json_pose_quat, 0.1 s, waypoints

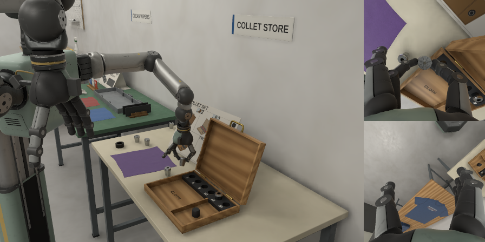R 482 -468 526, 0 0 -100, 0 100 0, 126, tips 0 -75 145, 23 74 147, 0 74 147, -23 74 147. L 491 374 95, -5 11 -99, 99 -10 -6, 26, tips 0 23 145, 23 -82 144, 0 -21 146, -23 -89 140. Base. Camera 882 -982 788, -26 90 -34, 96 28 -1
{"right": {"position": [0.482, -0.468, 0.526], "rotation": [0.001, 0.000, -1.000, 0.000], "gripper": 0.126, "thumb": [0.000, -0.075, 0.145], "index": [0.023, 0.074, 0.147], "middle": [0.000, 0.074, 0.147], "ring": [-0.023, 0.074, 0.147]}, "left": {"position": [0.491, 0.374, 0.095], "rotation": [0.057, -0.742, -0.668, -0.017], "gripper": 0.026, "thumb": [0.000, 0.023, 0.145], "index": [0.023, -0.082, 0.144], "middle": [0.000, -0.021, 0.146], "ring": [-0.023, -0.089, 0.140]}, "base": [0.000, 0.000, 0.000]}

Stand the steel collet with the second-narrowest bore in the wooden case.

{"right": {"position": [0.481, -0.467, 0.527], "rotation": [0.000, 0.000, -1.000, -0.001]}, "left": {"position": [0.525, 0.334, 0.095], "rotation": [0.094, -0.755, -0.644, -0.087], "gripper": 0.013, "thumb": [0.000, 0.009, 0.140], "index": [0.023, -0.081, 0.144], "middle": [0.000, 0.001, 0.138], "ring": [-0.023, -0.090, 0.140]}}
